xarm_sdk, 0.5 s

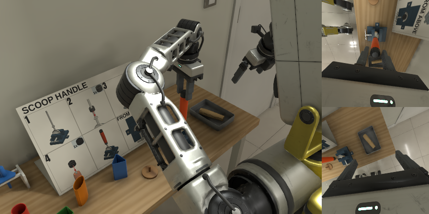R 429 -269 253, 40 -1 -91, -2 -100 1, 110. L 472 -24 243, 0 1 -100, 100 -2 0, 37. Base. Camera -121 462 769, 66 -44 -61, -55 -83 0
right.set_servo_cartesian([428.6, -268.7, 253.0, 179.6, -23.8, -0.9])
right.set_gripper_position(850)
left.set_servo_cartesian([471.8, -24.0, 243.0, -179.9, -0.3, 88.7])
left.set_gripper_position(287)
base.move(0.0, 0.0, 0.0)

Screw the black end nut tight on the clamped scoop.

right.set_servo_cartesian([428.7, -268.7, 253.1, 179.6, -23.8, -0.9])
left.set_servo_cartesian([471.6, -24.5, 243.3, -179.8, -0.2, 71.7])
left.set_gripper_position(117)
